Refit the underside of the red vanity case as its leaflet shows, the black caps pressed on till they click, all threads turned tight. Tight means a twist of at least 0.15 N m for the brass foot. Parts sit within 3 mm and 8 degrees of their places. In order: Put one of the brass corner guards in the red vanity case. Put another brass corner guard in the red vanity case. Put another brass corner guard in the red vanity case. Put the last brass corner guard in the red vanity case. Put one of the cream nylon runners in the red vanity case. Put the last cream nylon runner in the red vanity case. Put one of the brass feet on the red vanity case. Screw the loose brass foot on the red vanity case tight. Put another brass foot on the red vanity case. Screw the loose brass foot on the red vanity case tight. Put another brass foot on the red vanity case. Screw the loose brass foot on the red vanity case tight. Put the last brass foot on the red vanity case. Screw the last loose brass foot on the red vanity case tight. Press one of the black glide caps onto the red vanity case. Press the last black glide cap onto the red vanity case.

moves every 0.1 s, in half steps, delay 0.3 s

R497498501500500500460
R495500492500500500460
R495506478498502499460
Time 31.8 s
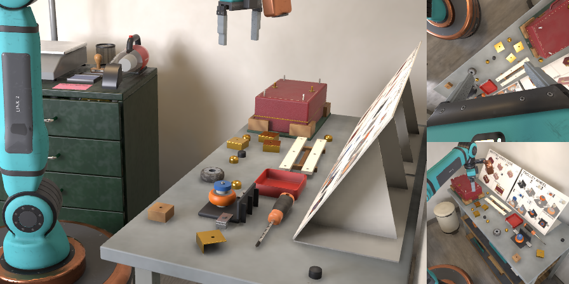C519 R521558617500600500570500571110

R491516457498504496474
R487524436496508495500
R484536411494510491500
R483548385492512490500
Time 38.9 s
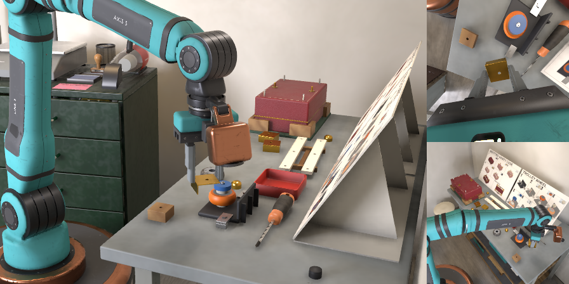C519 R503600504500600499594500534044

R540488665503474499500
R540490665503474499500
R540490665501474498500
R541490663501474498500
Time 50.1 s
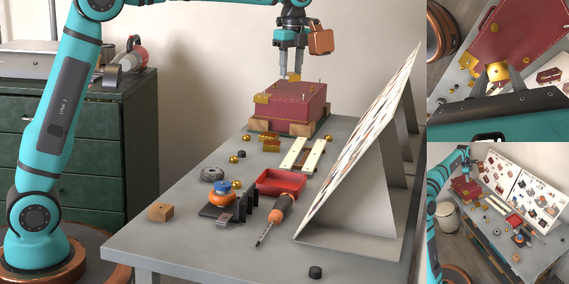C519 R566588668500600499578501563044

R592522610500442500500
R566538577500460500500
R538546546503476499500
R515536518
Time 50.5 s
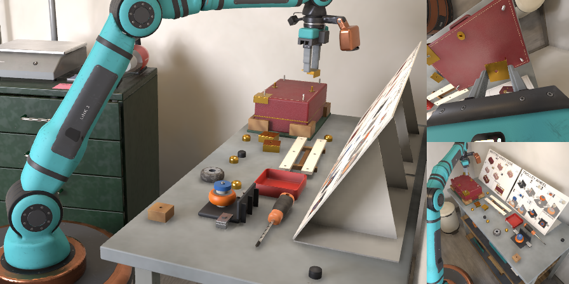C519 R585591690500600499546501589044

hold
R499506502
hold
hold
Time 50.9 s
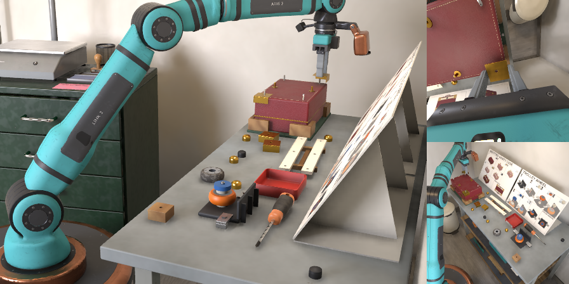C519 R590597696500600500537500593044

hold
hold
R497498501
R497504501498500499500
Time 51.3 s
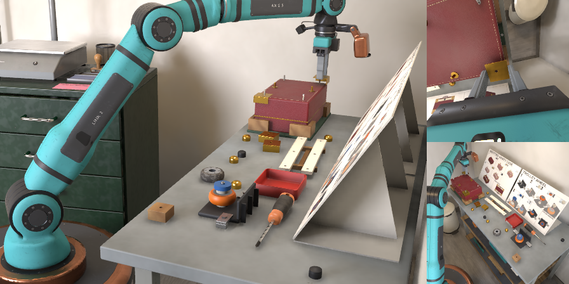C519 R590597696500600500537500593044

R497508501
R496510500
R496510500
R497512501
R497514501
R497512501
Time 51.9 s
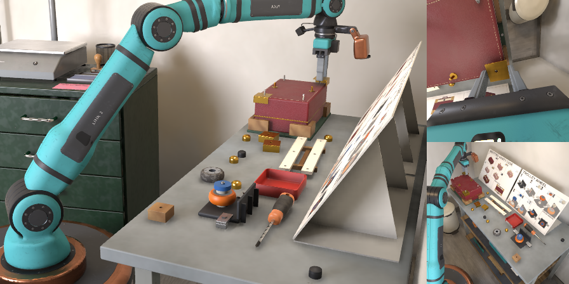C519 R590599696500600500537500593044

R497510501
hold
hold
hold
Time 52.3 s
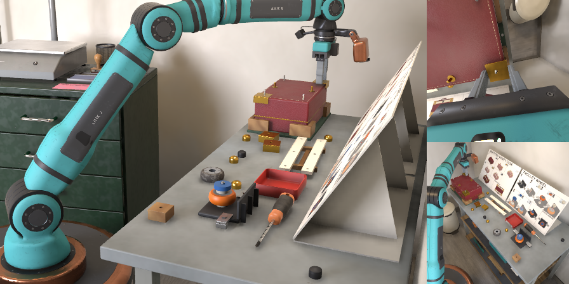C519 R590602696500600499537501593044

hold
R497496498500500500513
hold
hold
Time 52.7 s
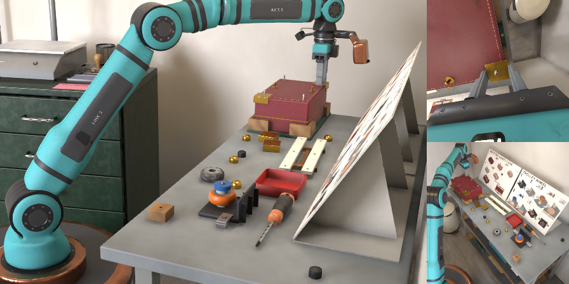C519 R590602696500600499537500593044

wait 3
R497472501501504498500
R494446494502512497500
R476420474502528492500
R458414446503544488500
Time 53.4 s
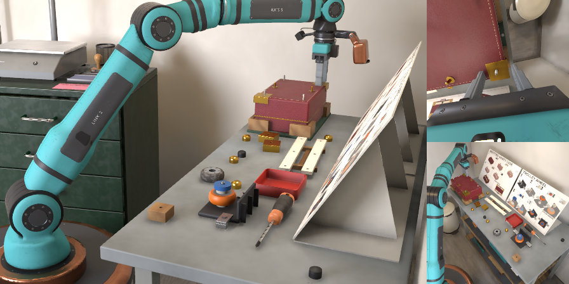C519 R590602696500600499537500593057

R434432416505558484500
R419458395508568484500
R409482384510572483500
R405494379513574482500
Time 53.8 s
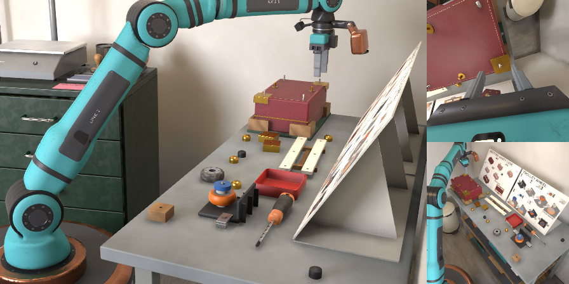C519 R586591691504600501551497586057

R404498376513574482500
R404498376516574482500
R404498376518574483500
R403498378519574484500
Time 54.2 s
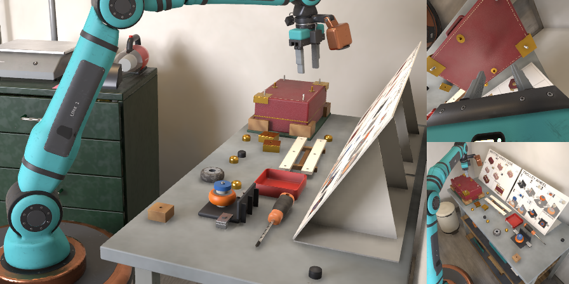C519 R573588673515599503580486559057

R405506379523574486500
R408520386525572485500
R418546396525570485500
R430570411525566485500
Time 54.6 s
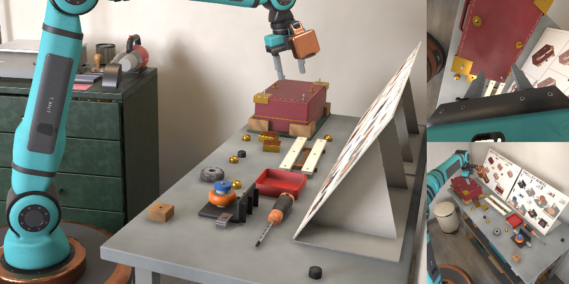C519 R556589651527596505595472514057

R447594433523560488500
R464604452521550492500
R477600472516538493500
R488582486512526496500
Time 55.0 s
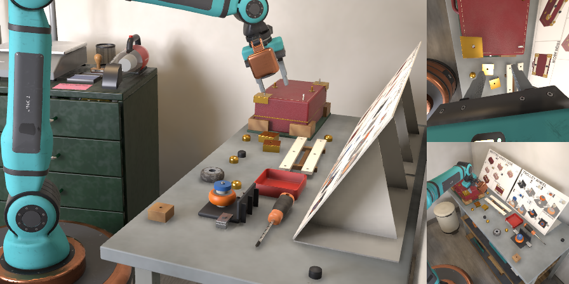C519 R545596637536593507591466478057

R493552496507516497500
R497526498
hold
hold
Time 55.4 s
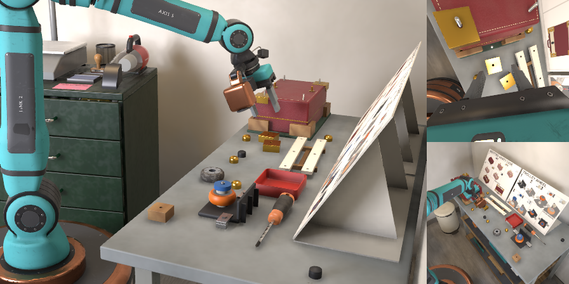C519 R542612632541591508583466456057

hold
R497496501
R499502502499498506500
R502512501496500521500
R508526502492500540500
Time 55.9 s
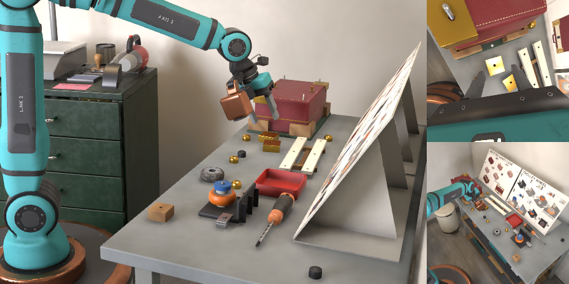C519 R542614632542591508582466454057

R510538503489500557500
R511546505489500561500
R508548502491498553500
R503540502493500538500
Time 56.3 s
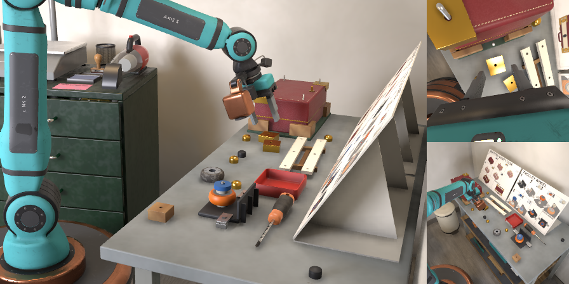C519 R543618632526597504587479455057

hold
R497508501
hold
hold
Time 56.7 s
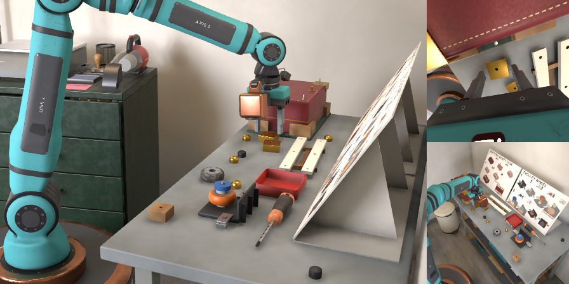C519 R545625633501600500590499455057

hold
hold
R498498499500500500460
R498498499500500500460
R498498499500500500460
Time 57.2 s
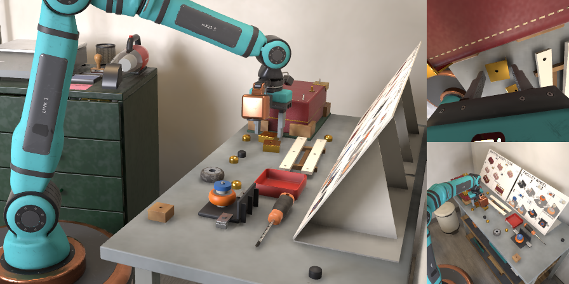C519 R544625633500600500589500455057

R497498501500500500490
R497498501500500500490
R497498501500500500490
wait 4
R497470501500498500500
R499438502
R502394501
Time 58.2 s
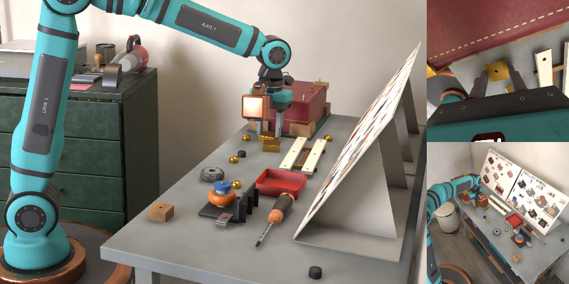C519 R544625633500600500589500455044

R507364504500496500500
R518346509
R534344518500494500500
R565374532500492500500
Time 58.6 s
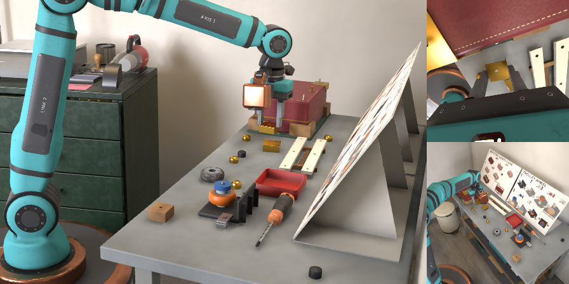C519 R545609633500600500590500457044

R595412548500490500500
R613466557500490500500
R611506556500492500500
R581536540
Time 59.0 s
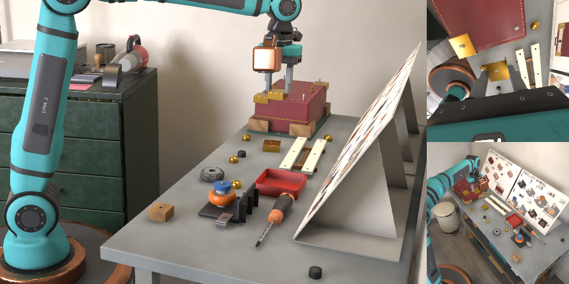C519 R554591637500600500592500460044

R547546524
R517536510
hold
hold
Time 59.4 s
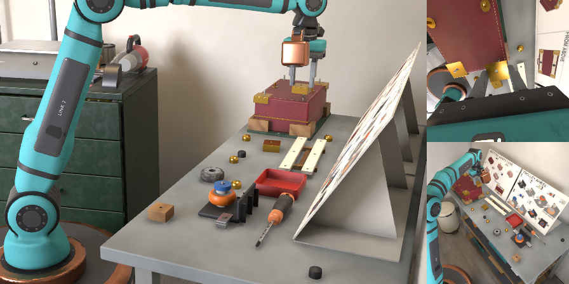C519 R569594644499600499593500463044

hold
hold
hold
R498498499
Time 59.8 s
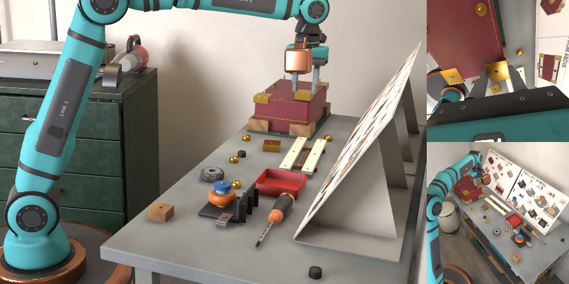C519 R569597645500600500593500463044

R498502499
R498506499
R497508501
R497508501
R497508501
R497510501
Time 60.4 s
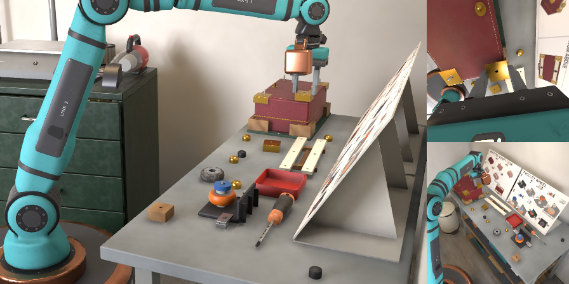C519 R569598645500600500593500463044

R498510499
R497510498
R497508498
R496508500
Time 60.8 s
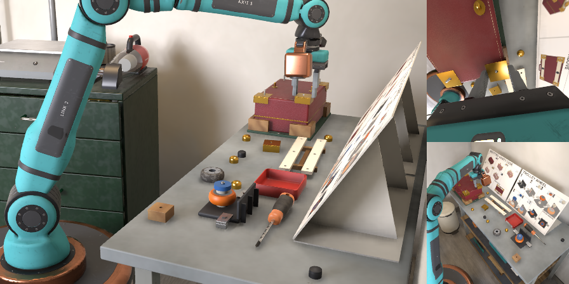C519 R570601645500600500593500463044

hold
R497502501
hold
hold
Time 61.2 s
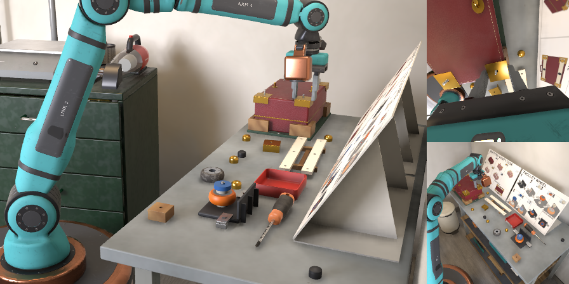C519 R569602645500600500593500463044

hold
R497496501500500500513
hold
hold
hold
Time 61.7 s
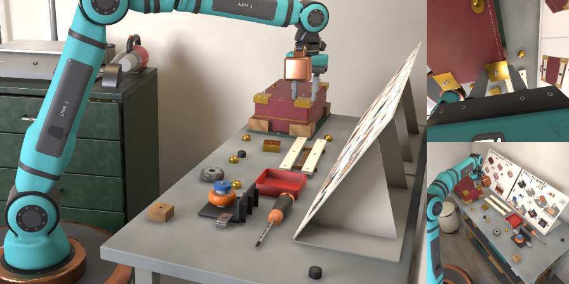C519 R569602645500600500593500463048

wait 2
R493476496501498498500
R487460487501498494500
R465462462502494485500
R441480436501490475500
R419502414501486468500
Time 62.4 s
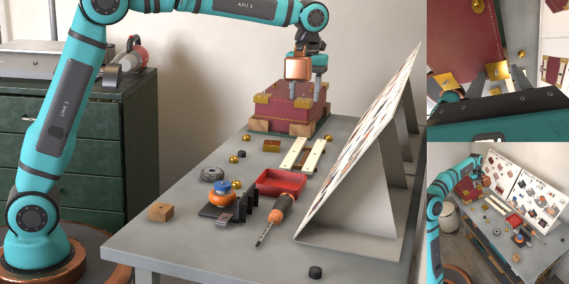C519 R569601645500600500593500464057

R410514401501484463500
R408522397499482462500
R409528400498482461500
R417544413497484463500
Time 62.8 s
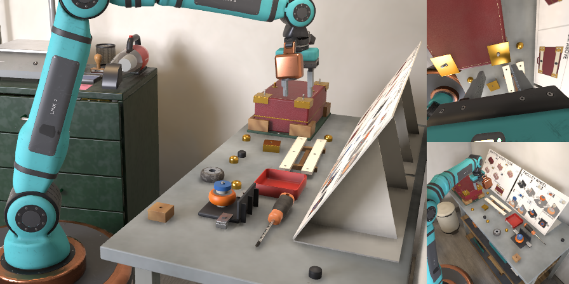C519 R560599634513599501594488469057

R431560428496488467500
R456568452497490475500
R476564474496494484500
R488544488
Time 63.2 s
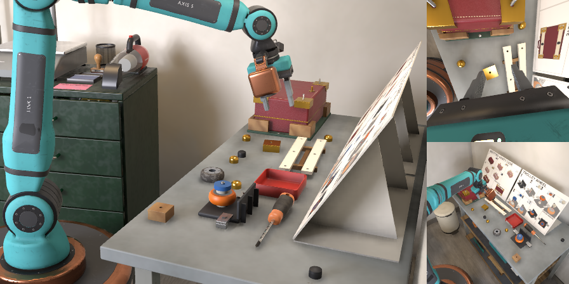C519 R547604619533594504592468478057

hold
hold
R497498501501500498500
R497496501
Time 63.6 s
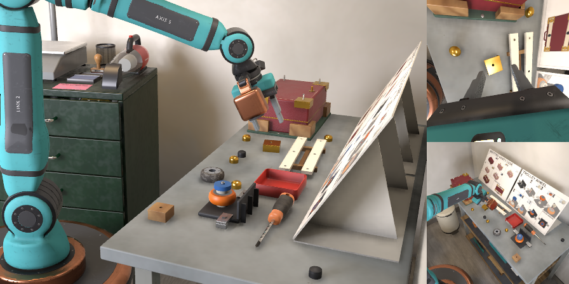C519 R543614615541591503590460482057

hold
hold
R500508500498500515500
R504520500497500531500
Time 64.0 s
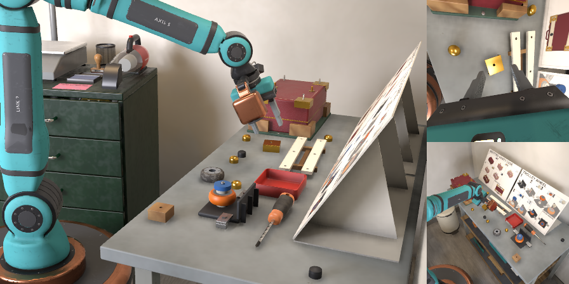C519 R543615614542591504590459482057

R511534502495500551500
R512542500496500561500
R509546501495500558500
R506544501497500547500
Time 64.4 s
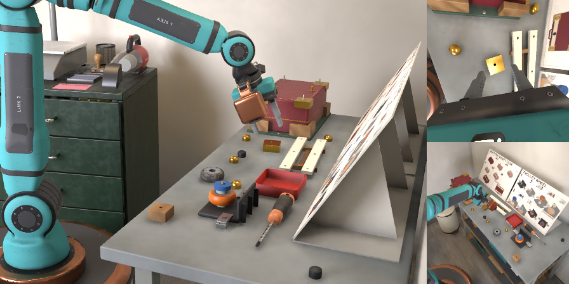C519 R543617614530595503594471482057

R502532501497500531500
hold
hold
hold
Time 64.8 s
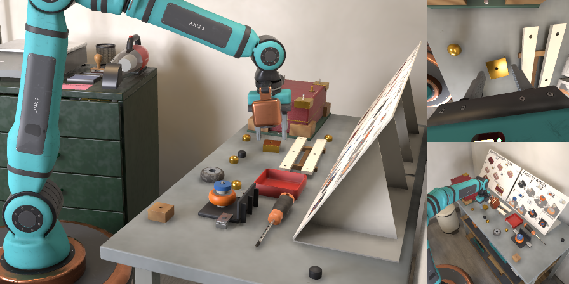C519 R545624615504600501598496483057

hold
R498498499500500500460
R497498501500500500460
R497498501500500500460
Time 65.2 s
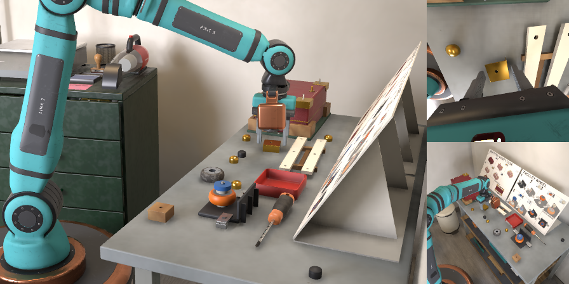C519 R545625615500600500598500483057

R497498501501500498490
R497498501501500498490
R498498499500500500490
hold
hold
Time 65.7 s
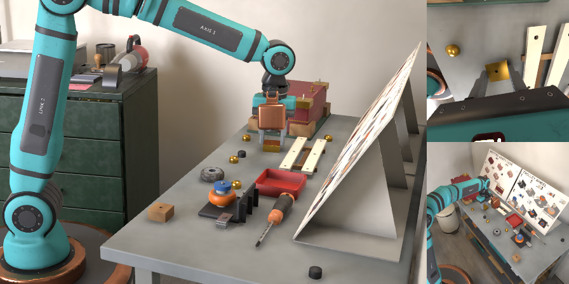C519 R545625615500600500598500483044

hold
hold
hold
hold
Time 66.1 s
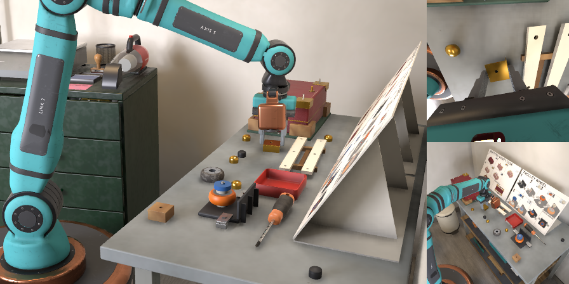C519 R545625615499600500598501483044

R497470501500490500500
R499438502501478498500
R499396509501458498500
R500366519499438497500
R503354542498418499500
R508358563500402500500
R513380590500390500500
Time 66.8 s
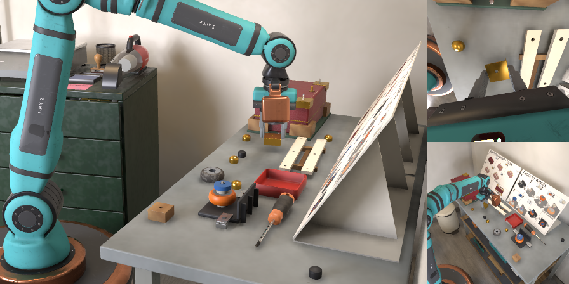C519 R545616615500600500600500497044

R516406608502382501500
R519436626500380500500
R521460639502380501500
R522480649502380501500
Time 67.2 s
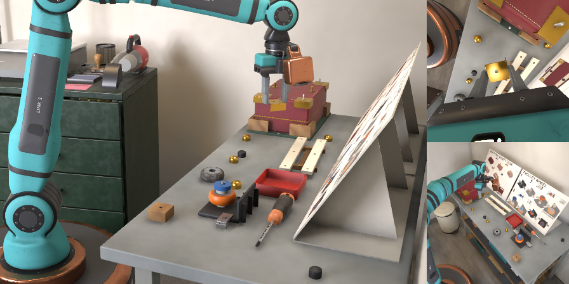C519 R548593628500600500583500556044

R525494655503380499500
R525502660503380499500
R525504663503380499500
R524506662503380499500
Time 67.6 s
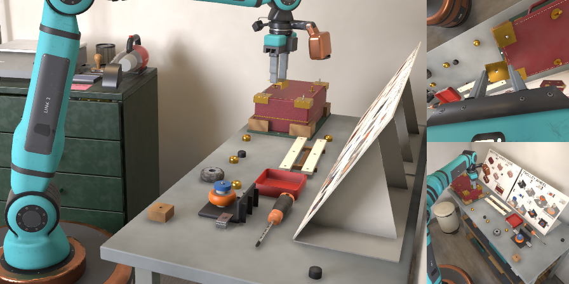C519 R552588650500600499529501596044

R525506663502378501500
R525508663502378501500
R526508661501380498500
R524514650503388499500
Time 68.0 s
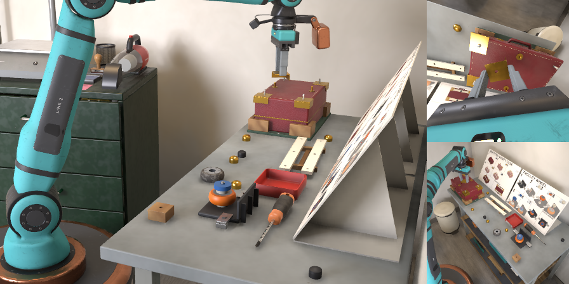C519 R556589676500600499463500593044

R520522634503402499500
R513536594502430501500
R508544556500460500500
R503534523500482500500
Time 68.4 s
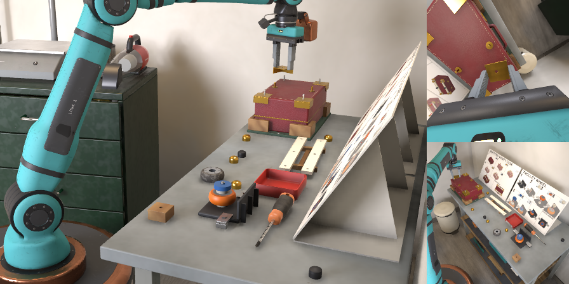C519 R560591700500600500415500553044

R498520508
hold
hold
hold
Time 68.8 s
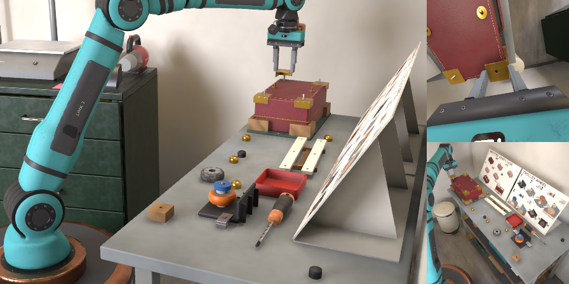C519 R561597707500600500407500537044

hold
R498500499
R500502500501502498500
R500506500
R499508502
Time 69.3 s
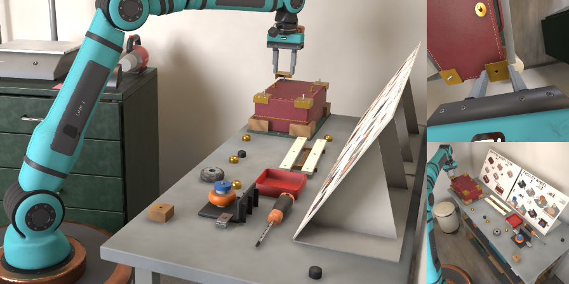C519 R561598708500600500407500536044

R497510501
R497510501
R497510501
R498508499
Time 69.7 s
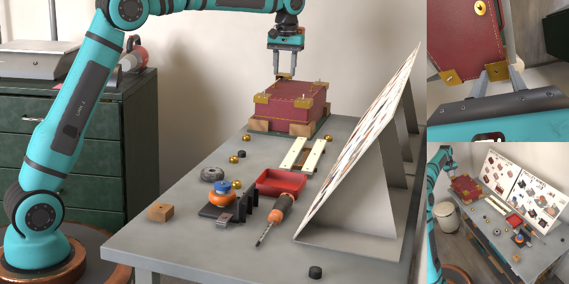C519 R562599708501600500407500537044

R498508499
R498508499
R497508501
hold
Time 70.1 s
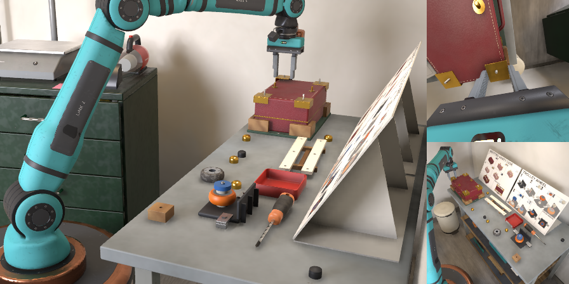C519 R562601708500600500407500537044

hold
hold
hold
R496496500500500500510
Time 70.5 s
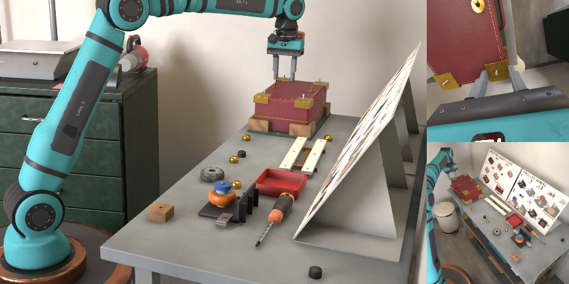C519 R562603708501600500407501537044

hold
hold
hold
R498498499
hold
